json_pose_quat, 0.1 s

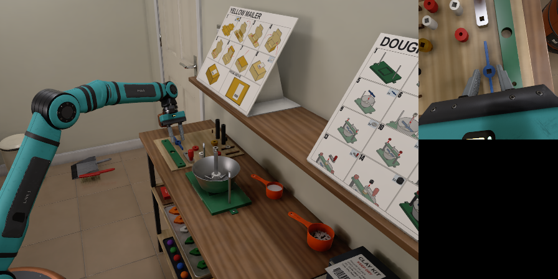R 781 474 31, 8 -48 -87, -98 -18 0, 37. Base. Camera 557 -900 722, 23 86 -45, 96 -27 -2
{"arm": {"position": [0.781, 0.474, 0.031], "rotation": [0.162, 0.743, -0.620, 0.193], "gripper": 0.037}, "base": [0.000, 0.000, 0.000]}

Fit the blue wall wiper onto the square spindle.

{"arm": {"position": [0.781, 0.471, 0.026], "rotation": [0.161, 0.743, -0.620, 0.192]}}
